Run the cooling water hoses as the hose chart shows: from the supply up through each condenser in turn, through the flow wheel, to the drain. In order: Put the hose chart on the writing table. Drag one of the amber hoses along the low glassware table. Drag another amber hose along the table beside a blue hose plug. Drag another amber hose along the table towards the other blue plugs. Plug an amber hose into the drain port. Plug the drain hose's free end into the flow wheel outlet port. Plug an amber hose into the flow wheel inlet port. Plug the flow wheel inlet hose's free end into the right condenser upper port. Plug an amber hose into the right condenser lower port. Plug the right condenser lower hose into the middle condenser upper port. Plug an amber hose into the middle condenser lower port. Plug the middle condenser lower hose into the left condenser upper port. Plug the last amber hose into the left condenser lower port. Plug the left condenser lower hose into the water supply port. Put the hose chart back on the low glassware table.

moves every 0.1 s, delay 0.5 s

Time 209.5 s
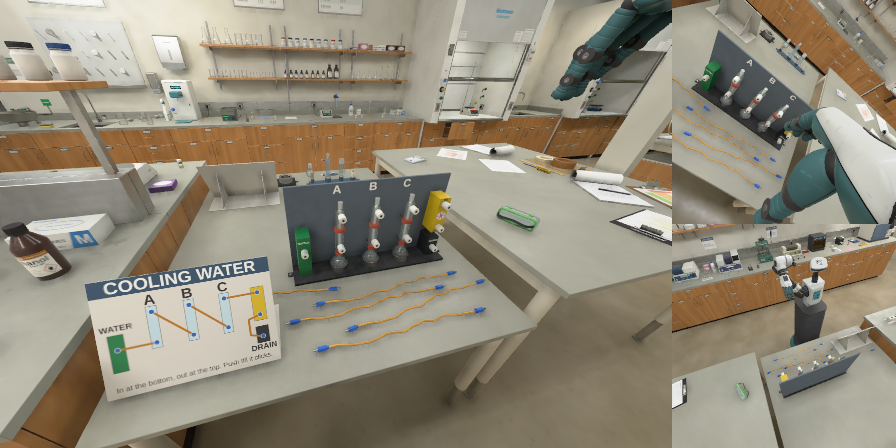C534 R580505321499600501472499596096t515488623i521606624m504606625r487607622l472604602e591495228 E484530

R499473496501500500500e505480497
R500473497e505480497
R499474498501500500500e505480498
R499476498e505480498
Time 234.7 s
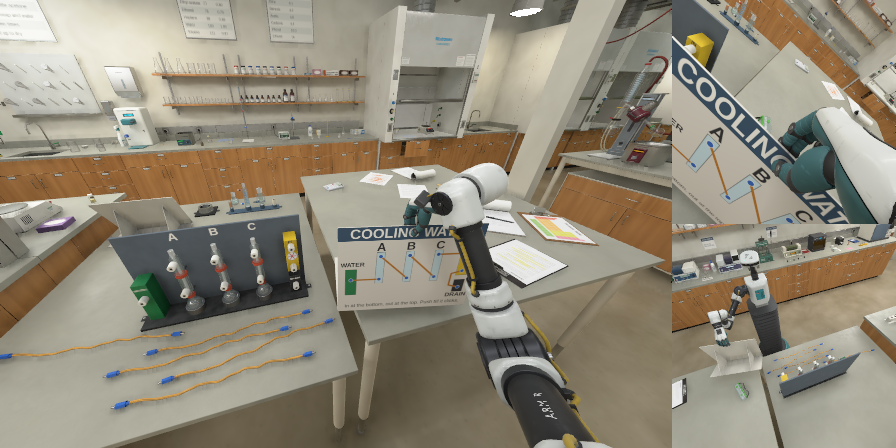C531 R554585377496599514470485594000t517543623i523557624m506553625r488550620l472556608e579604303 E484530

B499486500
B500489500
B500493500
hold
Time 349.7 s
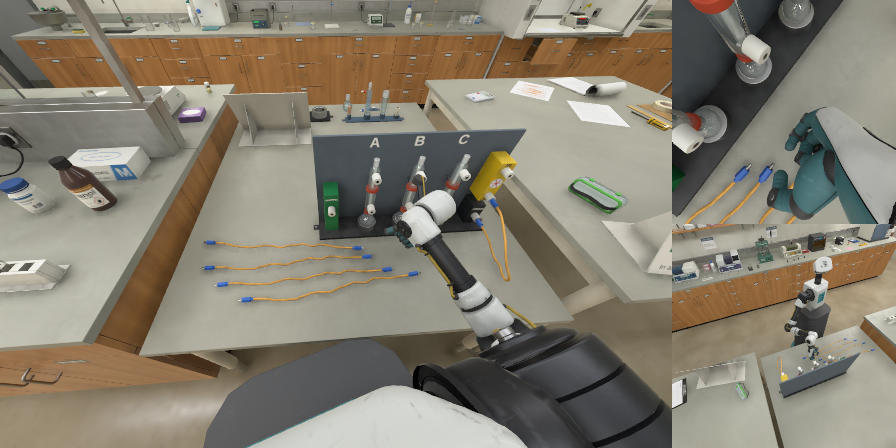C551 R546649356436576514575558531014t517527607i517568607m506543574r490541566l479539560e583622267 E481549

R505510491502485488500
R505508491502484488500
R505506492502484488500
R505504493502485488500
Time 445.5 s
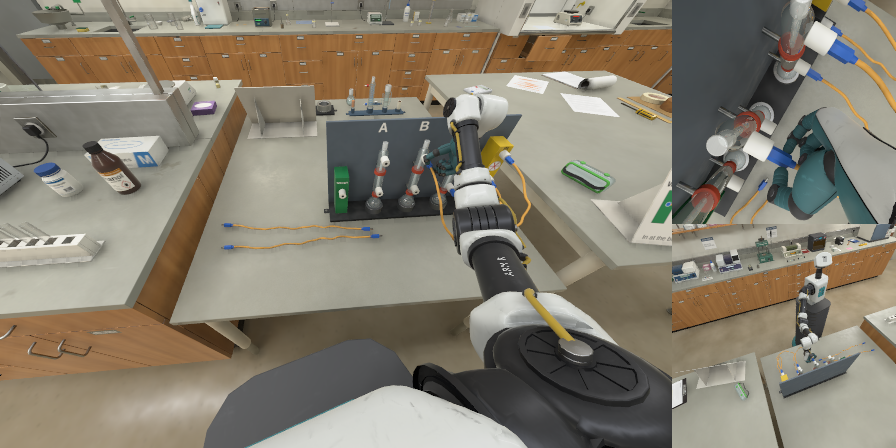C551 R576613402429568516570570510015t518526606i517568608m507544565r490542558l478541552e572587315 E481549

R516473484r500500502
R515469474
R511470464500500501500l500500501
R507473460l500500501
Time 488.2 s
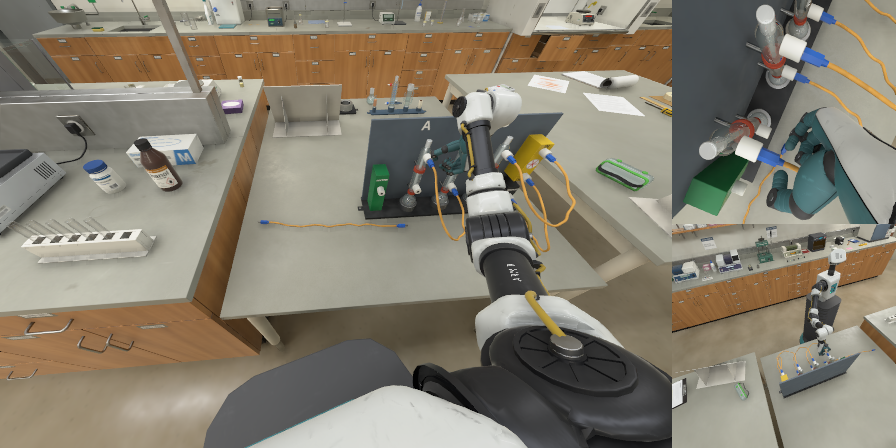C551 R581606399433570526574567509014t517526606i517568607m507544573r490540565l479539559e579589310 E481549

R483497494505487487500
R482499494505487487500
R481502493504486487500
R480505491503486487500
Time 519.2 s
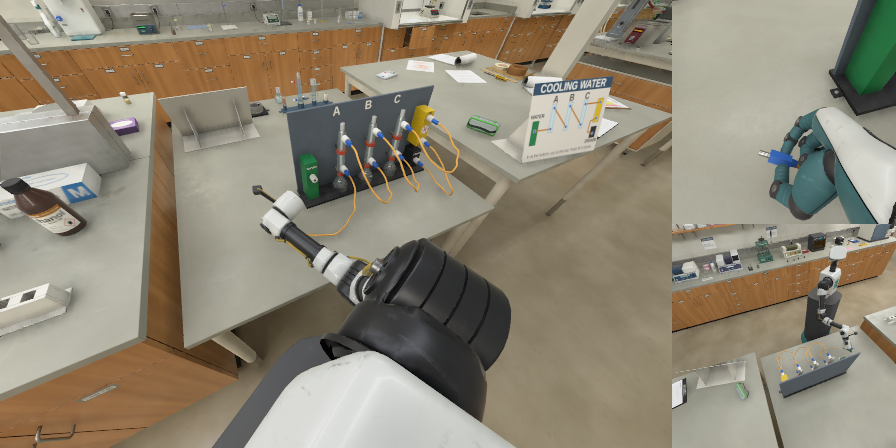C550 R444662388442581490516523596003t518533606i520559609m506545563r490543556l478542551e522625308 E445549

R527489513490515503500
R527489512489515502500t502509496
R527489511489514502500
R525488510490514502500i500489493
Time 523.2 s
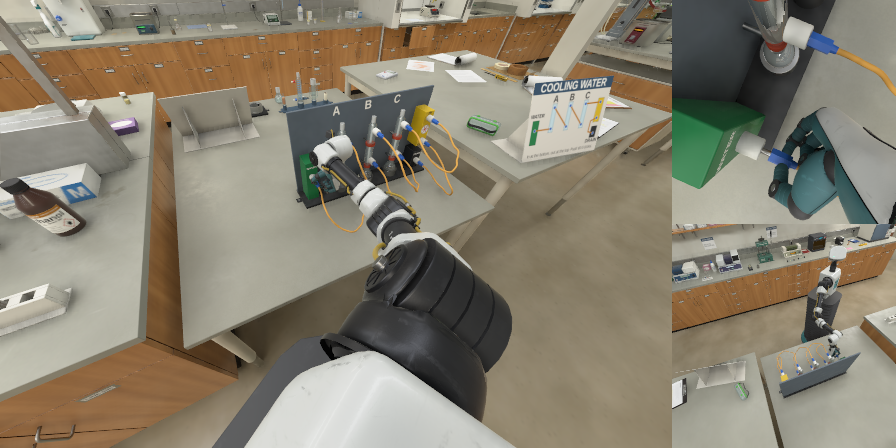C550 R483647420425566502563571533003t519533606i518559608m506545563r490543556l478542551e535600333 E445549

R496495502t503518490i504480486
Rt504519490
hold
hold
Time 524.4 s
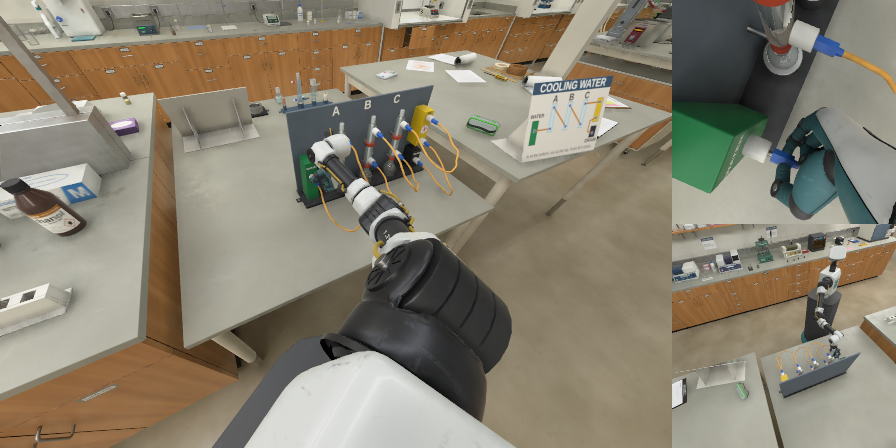C550 R482647422425566502563571532002t517535605i518559608m506545563r490543556l478542551e530600335 E445549

hold
R495494504
R497496502
R499498499t504518490
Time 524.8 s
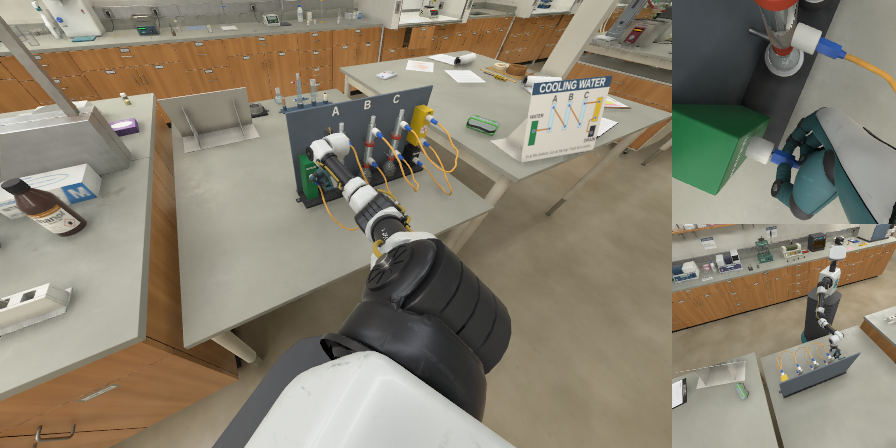C550 R481647423425566502563571532002t517535605i518559608m506545563r490543556l478542551e527599335 E445549

R500499498
R501499497
hold
hold
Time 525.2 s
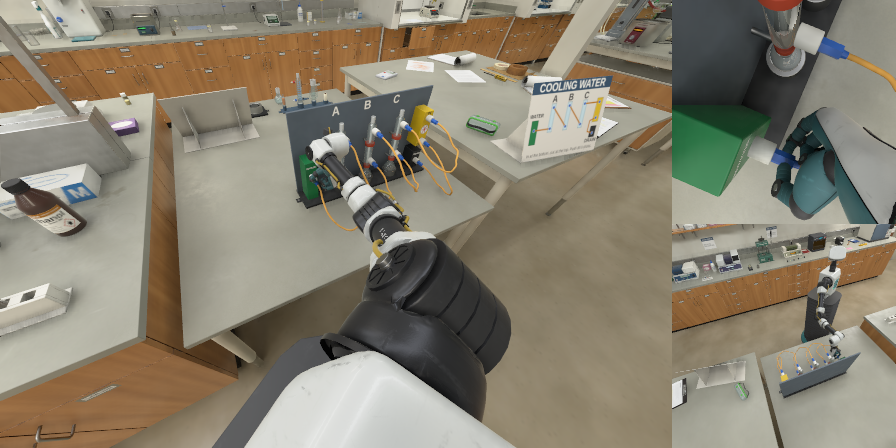C550 R481647423425566502563571532002t517535605i518559608m506545563r490543556l478542551e527599335 E445549

Rt501517491i504482488
Rt501516491i504482489m500501499
Rt500512494i503486492r499500499l500501499
Rt500506497i501492496m500500499
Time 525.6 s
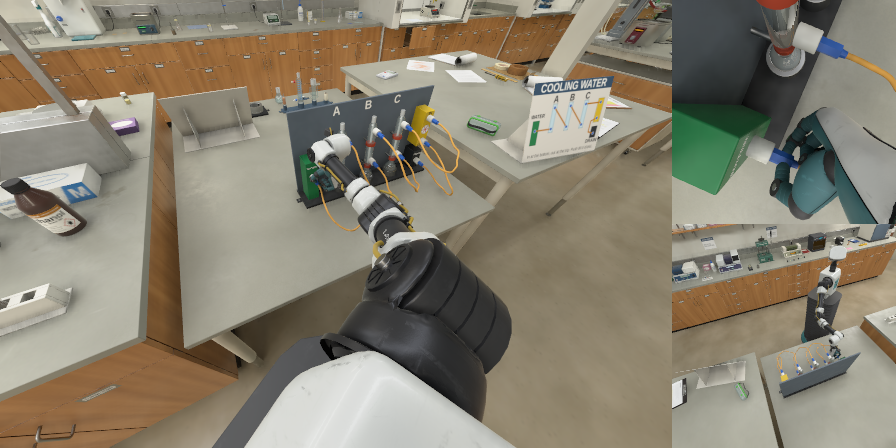C550 R482647422425566502563571533002t518535605i518558608m506545563r490543556l478542551e531600334 E445549

Rt501500500i500499500m500499501r501500500l500500501
Rt501498501i500502500r501500501l500499501
Rt500496501i500503499
Rt499492500i499508499m500499503r500499502l501499502
Rt498491500i499509499m500500506r500497503
Rt499495500i499506499m500500506r499499505l501498505
Rt500499501i500501500m500500506r499499503l500499503
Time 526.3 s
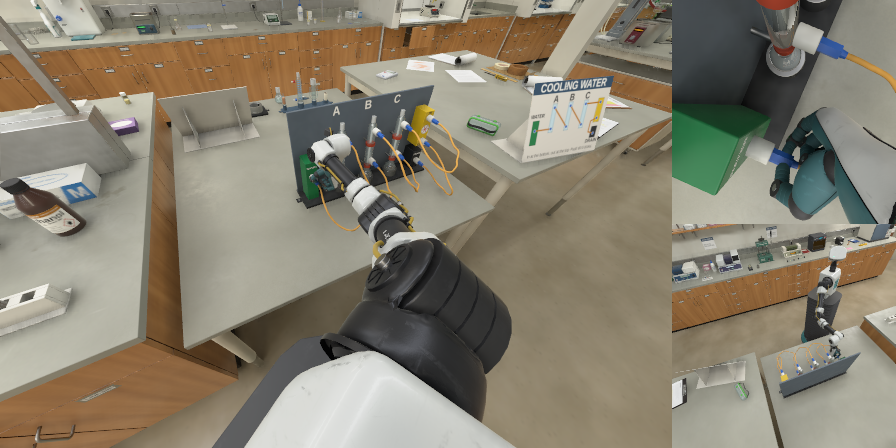C550 R482647422425566502563571533003t518534605i518560609m506545563r490543555l478542551e531600334 E445549

R503494498t500502500m500500505r499501505
R507487496m500499504r500499505l500500502
R509476498501498500500t500501500m500500503r500499505
R507466501503495499500
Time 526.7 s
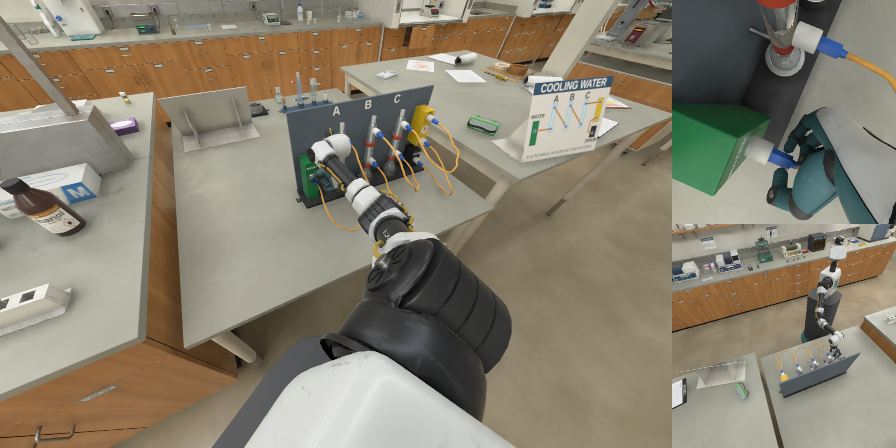C550 R482647422425566502563571533017t517525606i517569608m506544568r491541559l478541553e531600334 E445549

R504460506506491498500l500500502
R501460511508487497500
R499463513509485496500
R499467512509484495500l501500501
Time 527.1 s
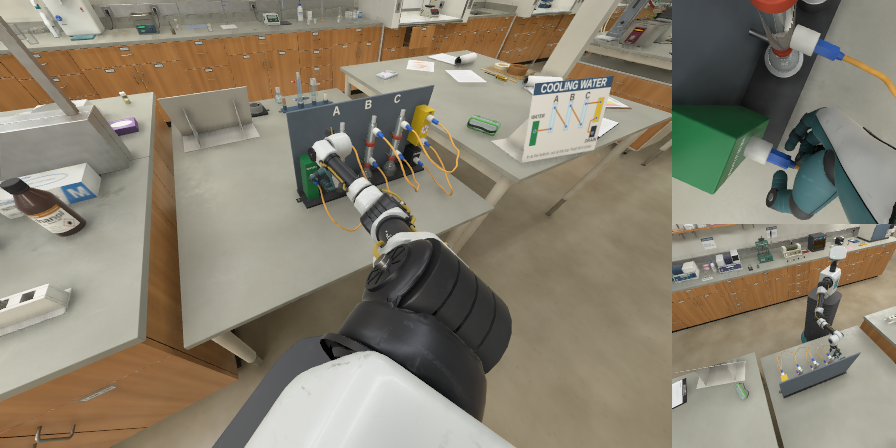C550 R484644421425566502563571533014t517526606i517568608m506543573r490541564l478540556e535598334 E445549

R498471509509484495500
R497473508508484495500l501499501
R496475506508484495500
R494477505508484495500
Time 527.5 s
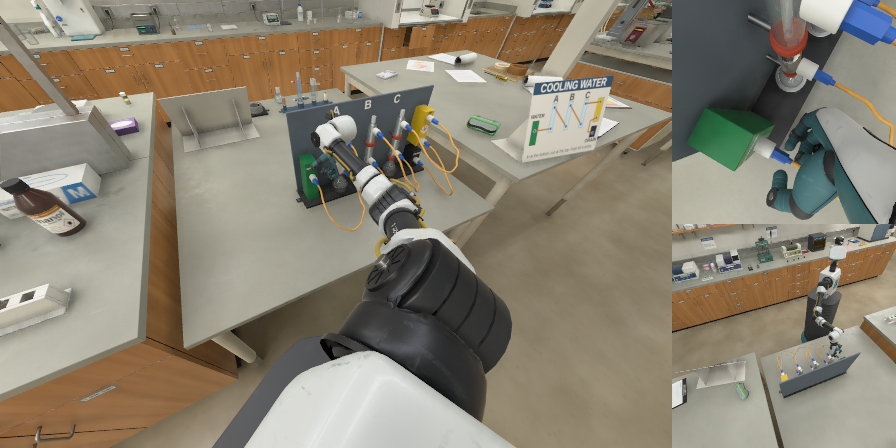C550 R485629425427568497559565548014t517527607i517568608m506544574r490540566l478540558e534592338 E445549

R492479503507483494500
R490480500506483494500
R487482498506483495500
R485484496506483495500
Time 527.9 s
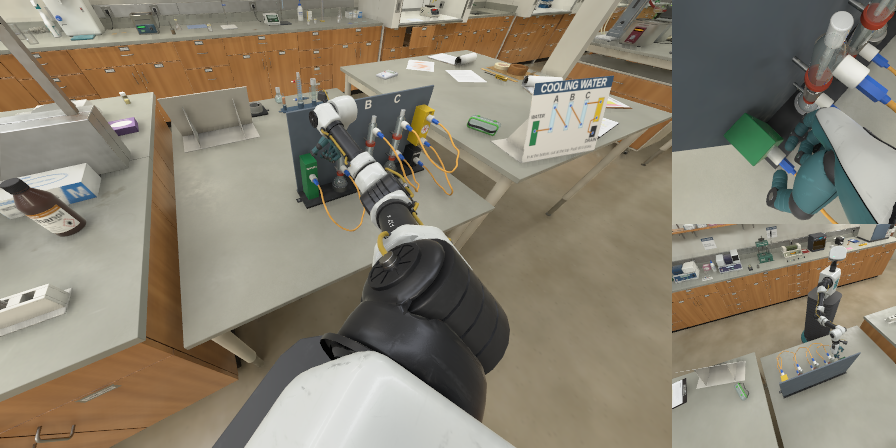C550 R484618429434574489549554568014t517527607i517568608m506544574r490540566l479539559e529588341 E445549

R483485495505483496500
R481486493505483496500
R480486491505482496500
R478488489504482496500
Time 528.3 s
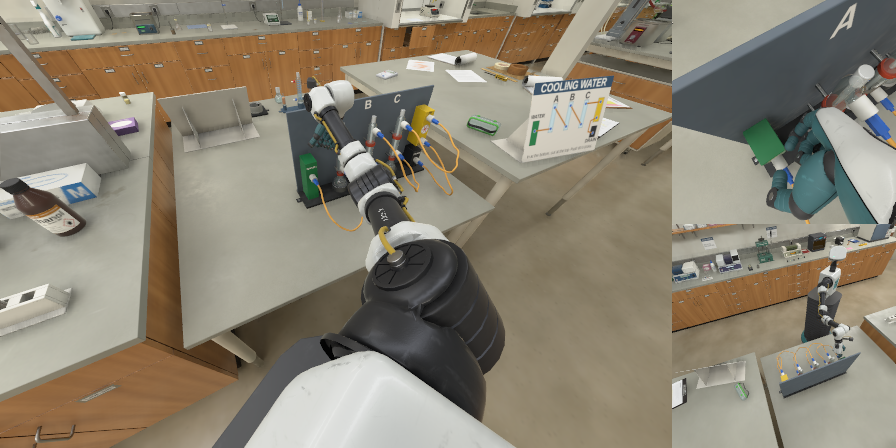C550 R481610431444581482534543583014t517527607i517568608m506544574r490540566l479539560e521584343 E445549

R476488489504482496500
R475488488505482496500
R475488487505482497500
R475488486504482497500
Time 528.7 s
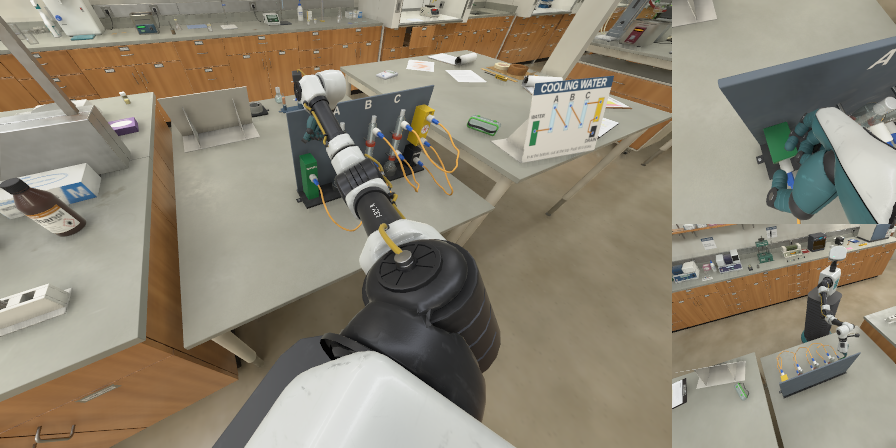C550 R474605429455586475514535593014t517527607i517568608m506544574r490540566l479539560e513581343 E445549

R475487486504482497500
R474487485505482497500
R475487485505482497500
R476486485505483496500
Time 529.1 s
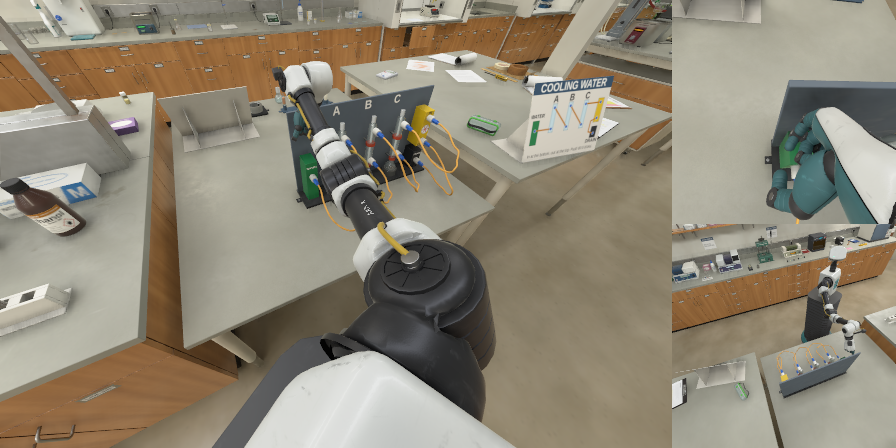C550 R465601425467590470491528595014t517527607i517568608m506544574r490540566l479539560e505579343 E445549

R477486485505483497500
R477485484506482497500
R478484485506482497500
R478484485506483497500
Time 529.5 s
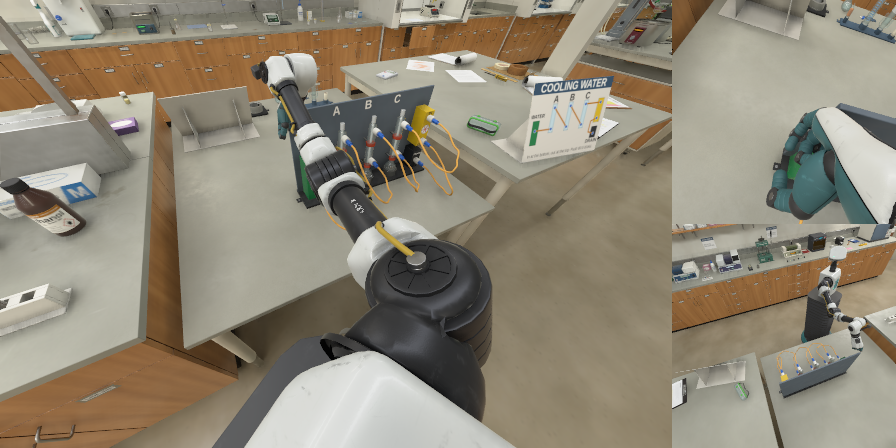C550 R454597419479593469467523592014t517527607i517568608m506544574r490540566l479539560e497575341 E445549

R478484485506483497500
R478483484506483497500
R477481484507482496500
R477480484507483496500
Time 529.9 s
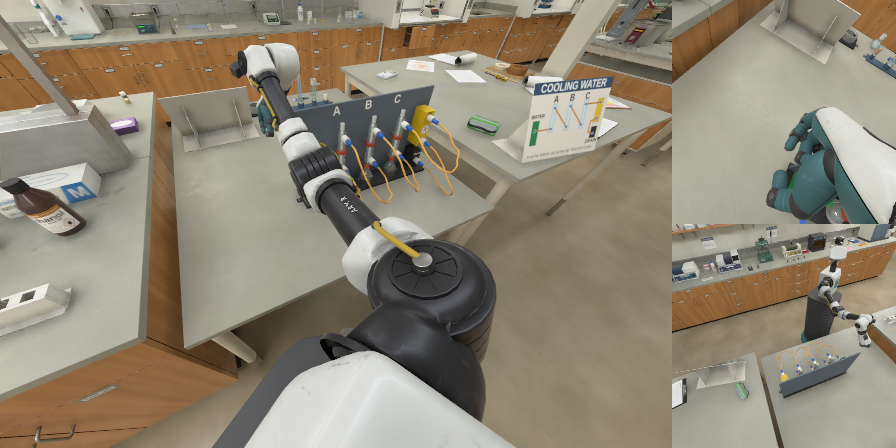C550 R444591413493596474443518580014t517527607i517568608m506544574r490540566l479539560e489572339 E445549

R477478484506484497500
R478478484506486498500
R480480486505489498500
R483483488503493499500
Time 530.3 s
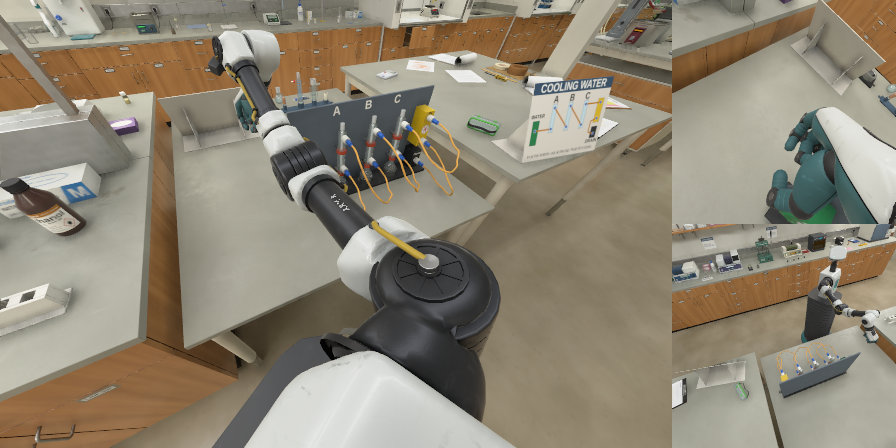C550 R436585409502598481428515567014t517527607i517568608m506544574r490540566l479539560e482566336 E445549

R489487492502496499500
R496494496
hold
hold
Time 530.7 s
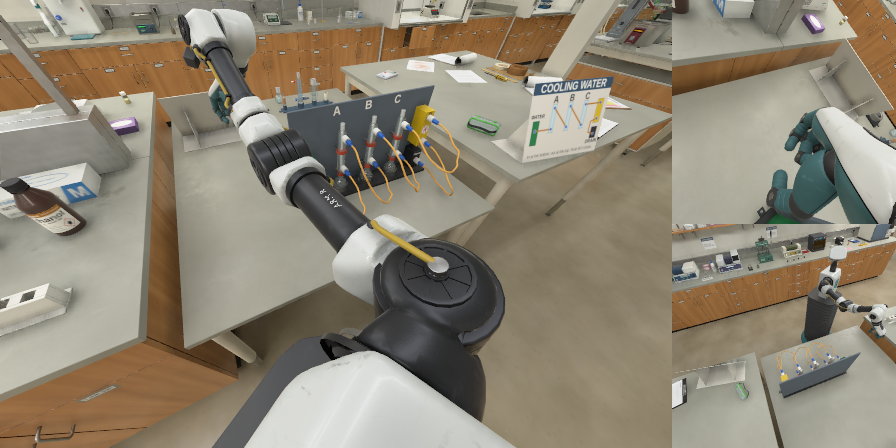C550 R426577403510599491415513551014t517527607i517568608m506544574r490540566l479539560e475559333 E445549

hold
hold
hold
R501499496
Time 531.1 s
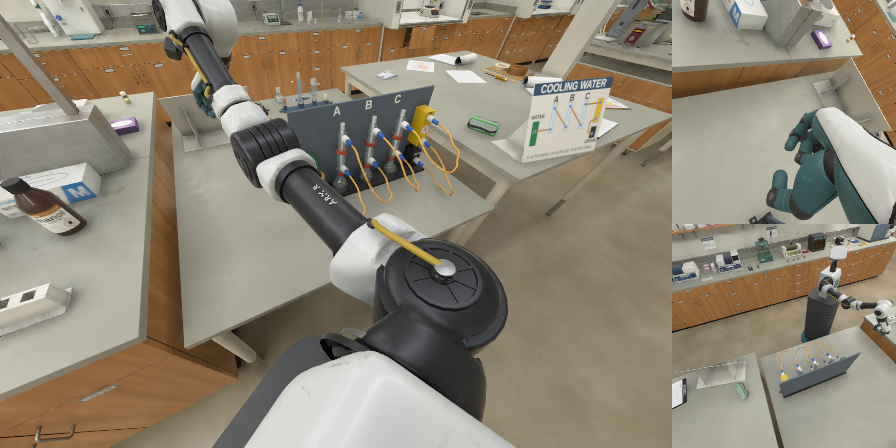C550 R422574402512599494413513547014t517527607i517568608m506544574r490540566l479539560e473555332 E445549

hold
hold
hold
R501495498
R501488498e502487500
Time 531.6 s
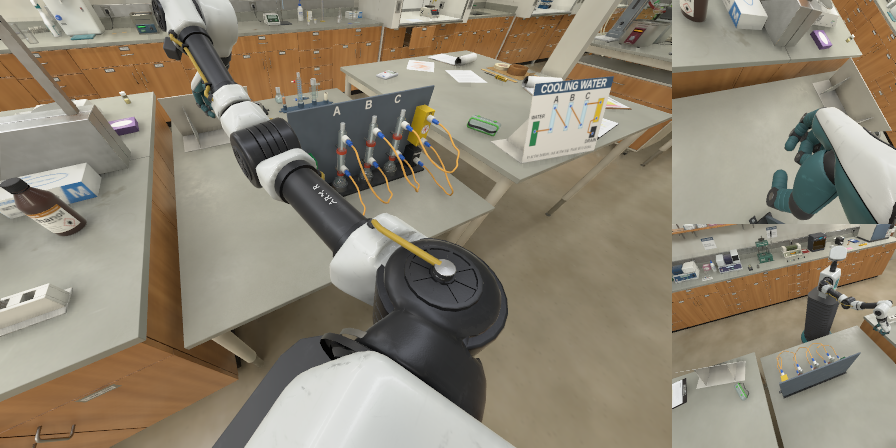C550 R422574402512599494413513547014t517527607i517568608m506544574r490540566l479539560e473556332 E445549

R501479498e503477499
R501471498e503468499
R501473497e502467499
R500475497e502469499
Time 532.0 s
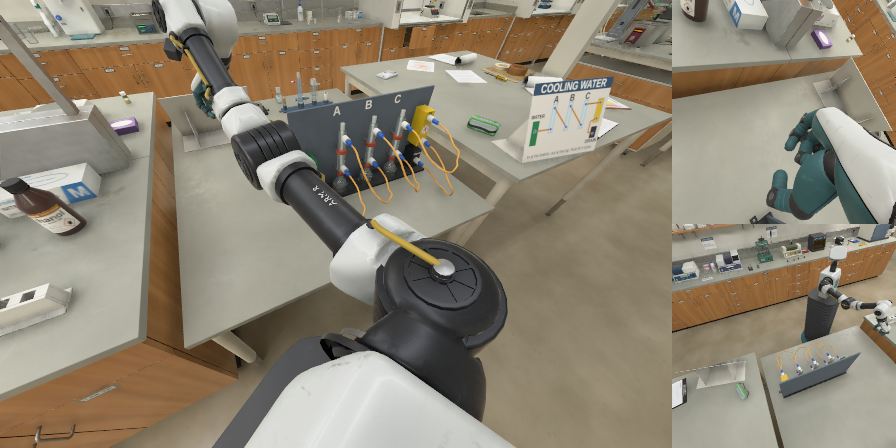C550 R423574401512599494413513547014t517527607i517568608m506544574r490540566l479539560e473556331 E445549

R500477498e502471499
R500482498e502478500
R500491498
hold
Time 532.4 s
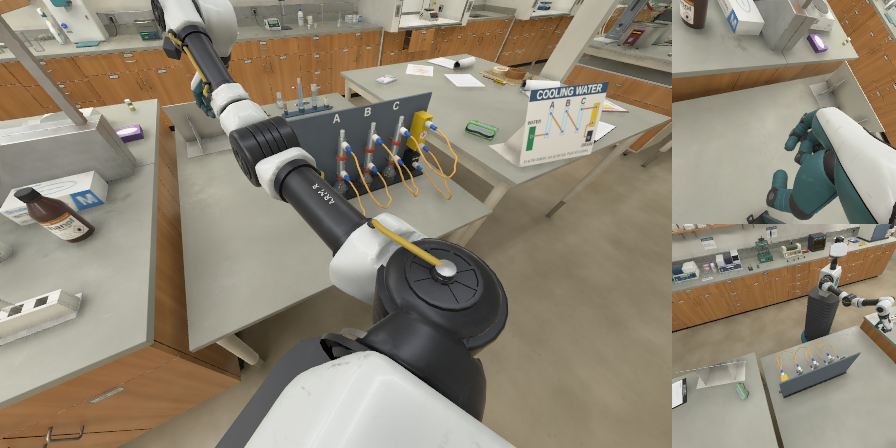C550 R422572402512599494413513547014t517527607i517568608m506544574r490540566l479539560e472553332 E445549

R501501498
hold
hold
hold
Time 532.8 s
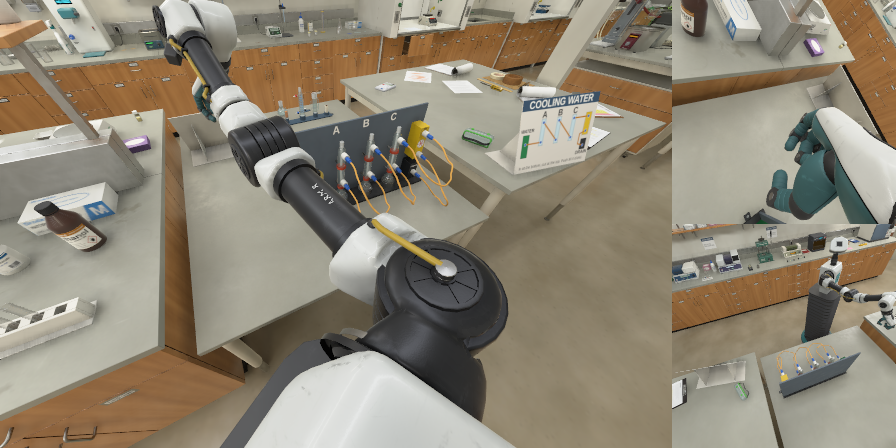C550 R420574403512599494413513547014t517527607i517568608m506544574r490540566l479539560e471554332 E445549

B500499500
B498496498
B495489494
B493482491
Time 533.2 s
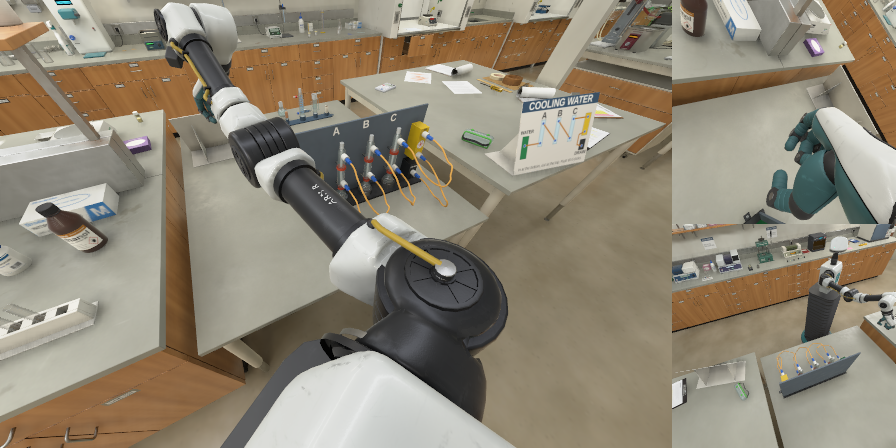C550 R420574403512599494413513547014t517527607i517568608m506544574r490540566l479539560e471553332 E445549

B490476488
B488471486
B485466483
B484463481
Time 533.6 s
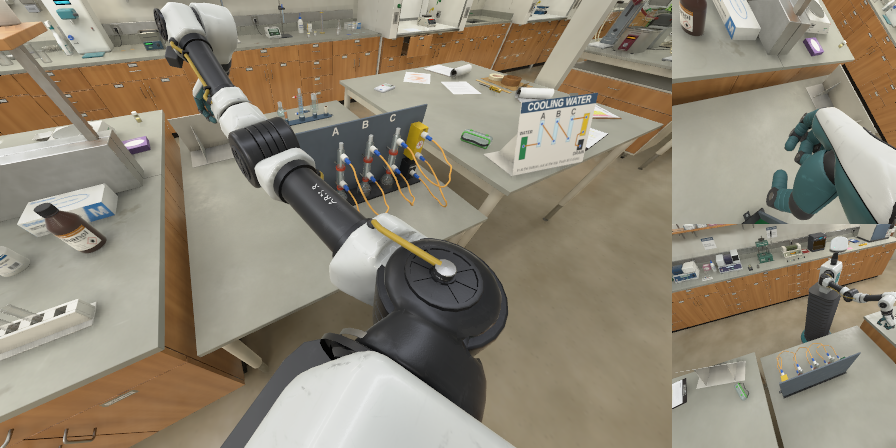C550 R421574403512599494413513547014t517527607i517568608m506544574r490540566l479539560e473553333 E445549

B483461480
B483460480
B483460480
B484461481
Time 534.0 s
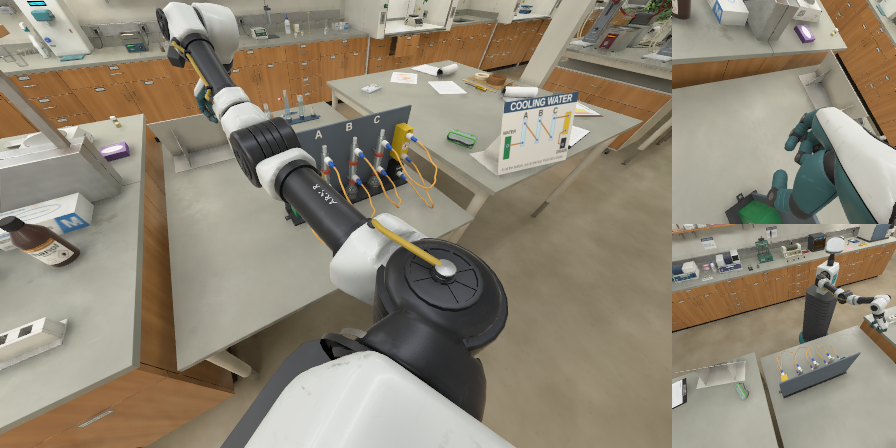C550 R421574403512599494413513547014t517527607i517568608m506544574r490540566l479539560e472553332 E445549

B485465482
B486469484
B489474487
B491478489
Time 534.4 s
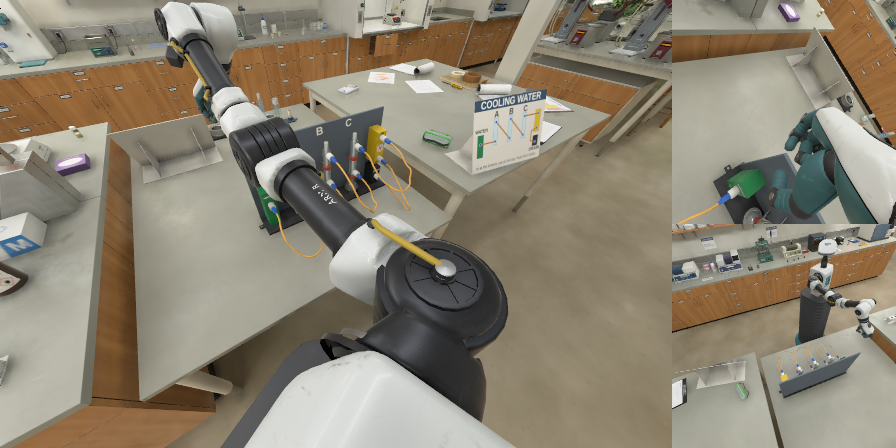C550 R420574403512599494413513547014t517527607i517568608m506544574r490540566l479539560e471553332 E445549

B494485493
B497492496
B499496498
B499494497
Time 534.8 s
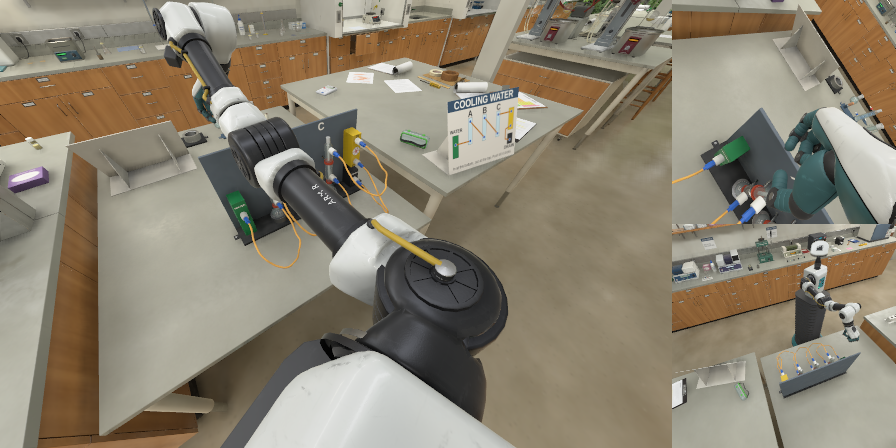C550 R420574402512599494413513547014t517527607i517568608m506544574r490540566l479539560e470553331 E445549

B497487494
B495479491
B493471487
B492465484
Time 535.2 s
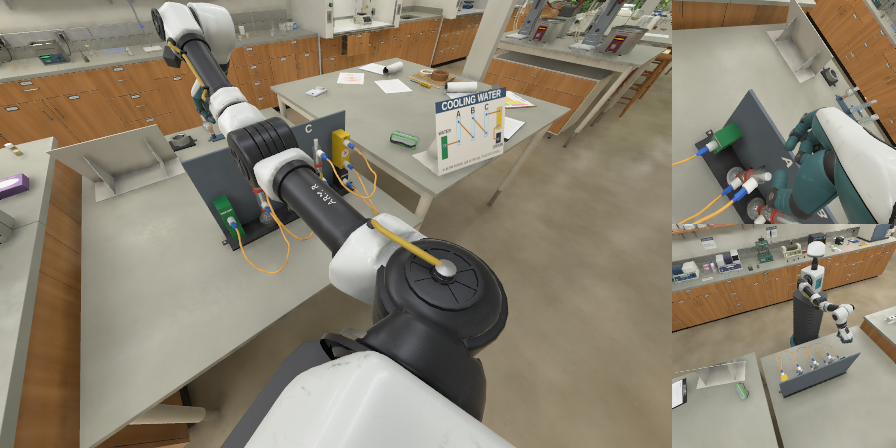C550 R420574402512599494413513547014t517527607i517568608m506544574r490540566l479539560e470553331 E445549

B491461483
B491459482
B491458481
B490457480
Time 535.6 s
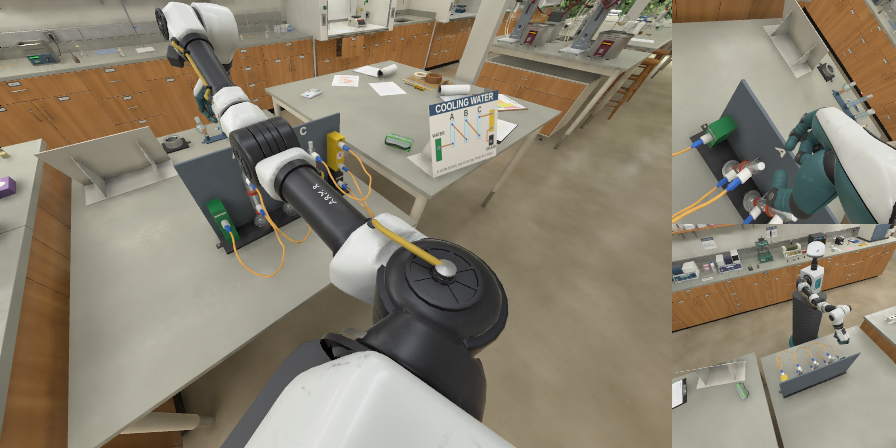C550 R421574404512599494413513547014t517527607i517568608m506544574r490540566l479539560e471553332 E445549

B490457480
B491460482
B491463483
B492468485
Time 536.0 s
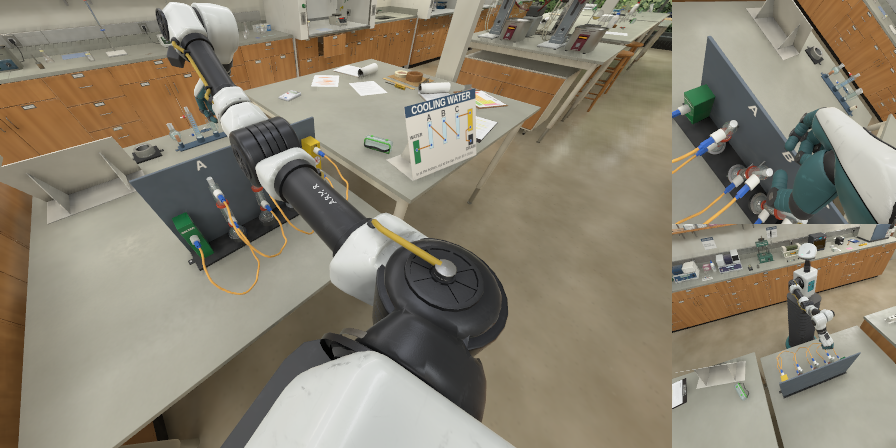C550 R421574403512599494413513547014t517527607i517568608m506544574r490540566l479539560e471553332 E445549

B494473488
B496480491
B497488494
B499494498
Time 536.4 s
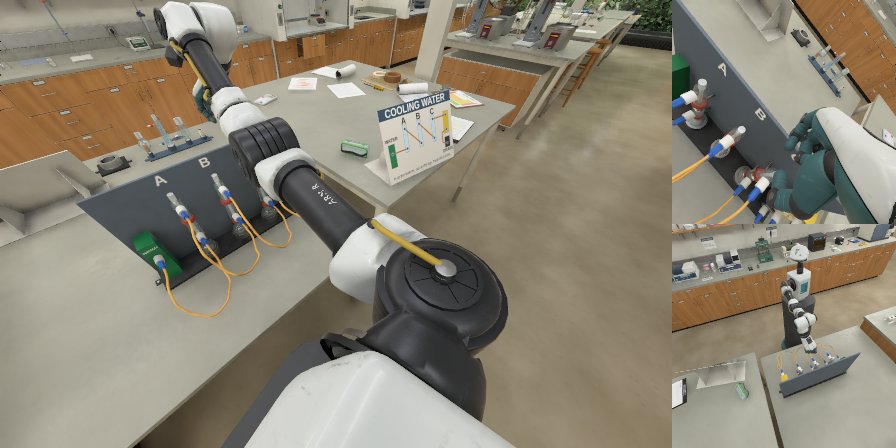C550 R420574403512599494413513547014t517527607i517568608m506544574r490540566l479539560e471553331 E445549

B500495498
B500489495
B499480491
B498471487
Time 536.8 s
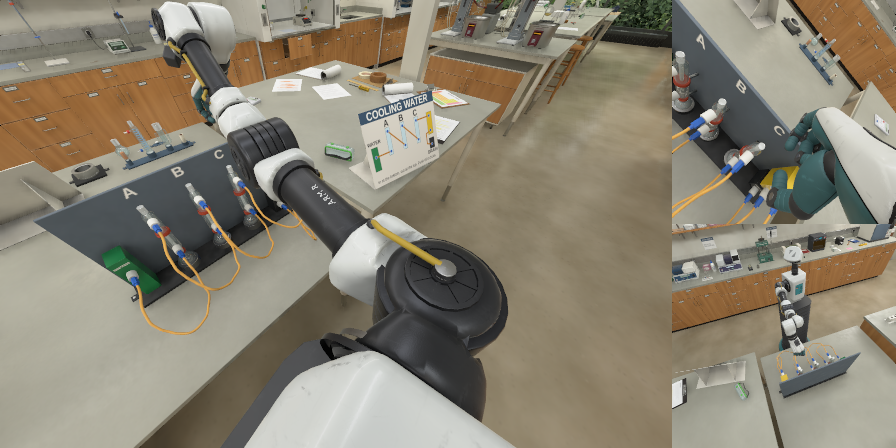C550 R419574402512599494413513547014t517527607i517568608m506544574r490540566l479539560e470553330 E445549

B498464484
B498459482
B498455480
B497453478
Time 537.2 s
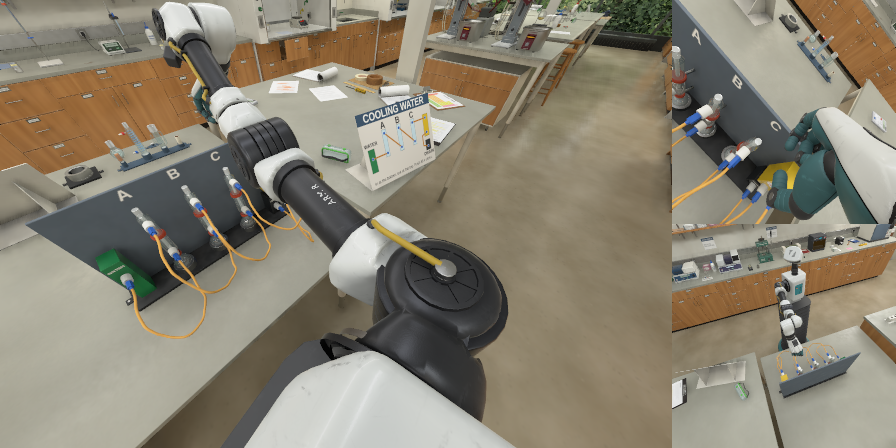C549 R421574403512599495413513547014t517527607i517568608m506544574r490540566l479539560e473553334 E445549

B497454479
B497455479
B497457480
B498462483
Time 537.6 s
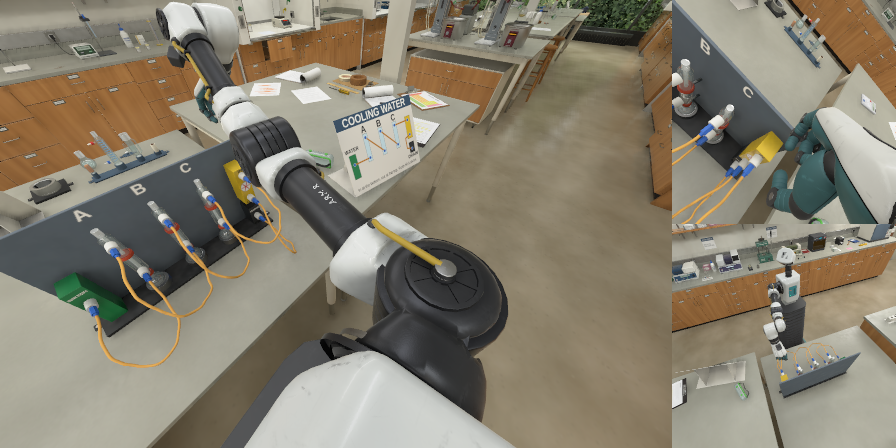C550 R421574403512599494413513547014t517527607i517568608m506544574r490540566l479539560e469553330 E445549

B498468486
B499476489
B499484493
B500492496
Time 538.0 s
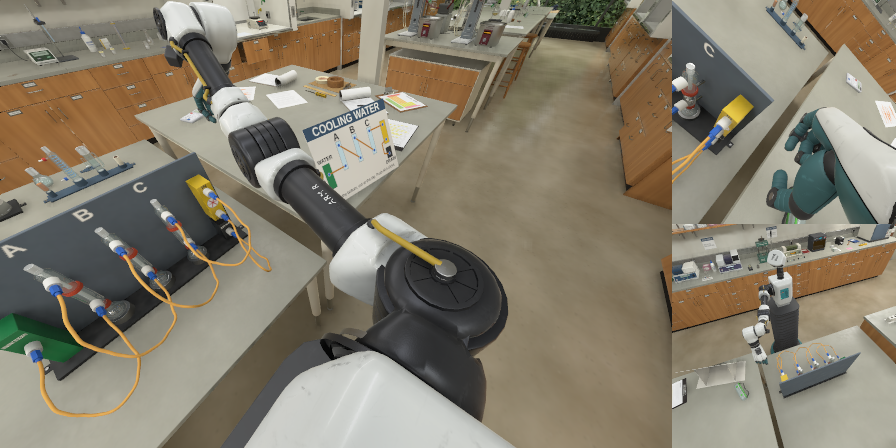C550 R420574403512599494413513547014t517527607i517568608m506544574r490540566l479539560e471553331 E445549

B501494497
B502489494
B502479490
B504468486
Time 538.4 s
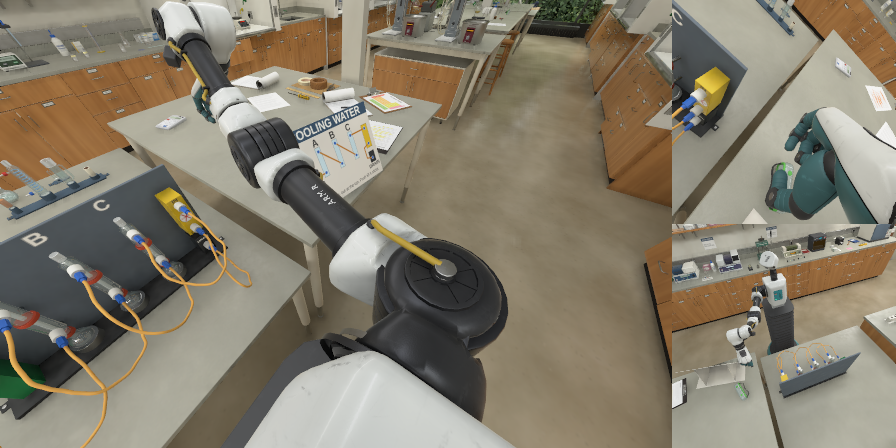C550 R420574402512599494413513547014t517527607i517568608m506544574r490540566l479539560e470553330 E444549

B505460482
B505454478
B505450476
B506450476
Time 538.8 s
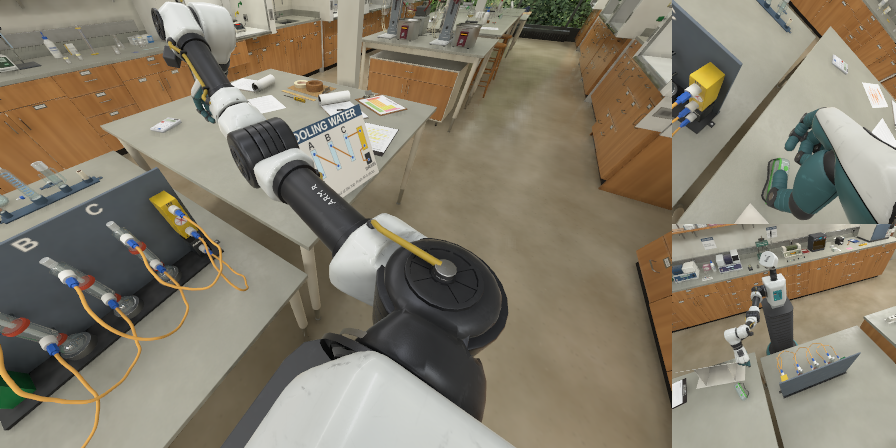C549 R421574404512599495413513547014t517527607i517568608m506544574r490540566l479539560e473553334 E445549

B506450476
B505453478
B505457480
B504463482
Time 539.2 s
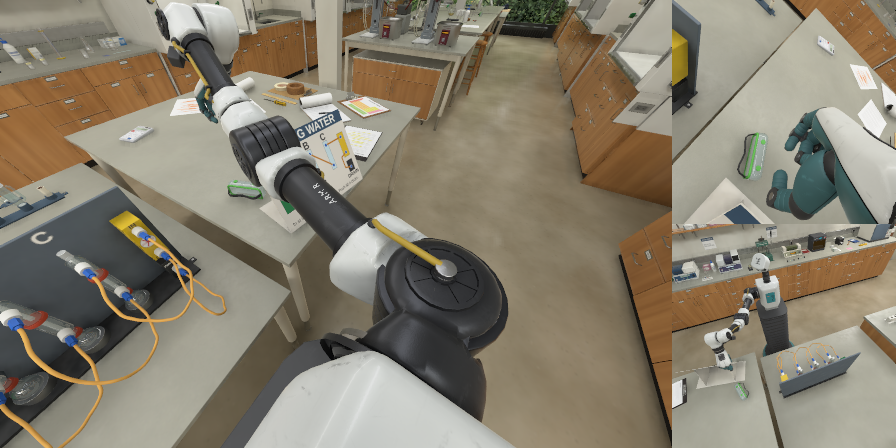C550 R421575403512599494413513547014t517527607i517568608m506544574r490540566l479539560e472553332 E445549

B503473487
B502483492
B501492496
hold
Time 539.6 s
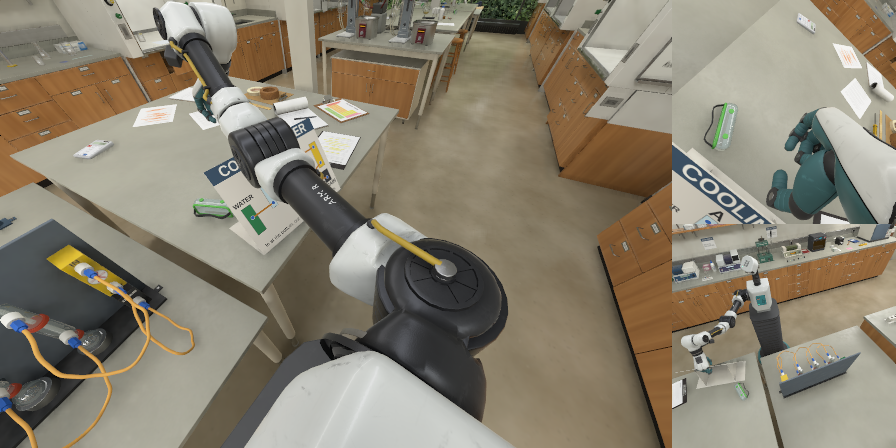C550 R420574403512599494413513547014t517527607i517568608m506544574r490540566l479539560e471553331 E445549

hold
hold
hold
hold
